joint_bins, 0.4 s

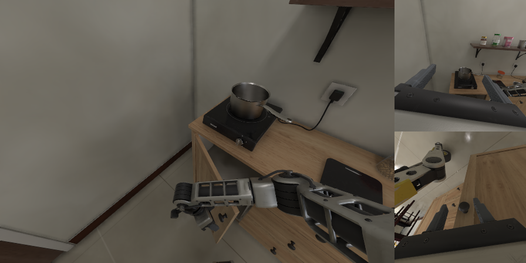R joints 42 8 -96 81 -133 101 -28, 267 -67 257, -12 -45 -89, 92 29 -27, 60. L joints 43 52 33 128 -75 85 0, 332 262 912, 68 -73 -7, -73 -66 -16, 110. Torso joints 441. Camera 121 -4 882, 71 -4 -71, -5 -100 0

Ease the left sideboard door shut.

127 128 126 125 126 126 126 139 128 128 128 128 128 128 128 255 128
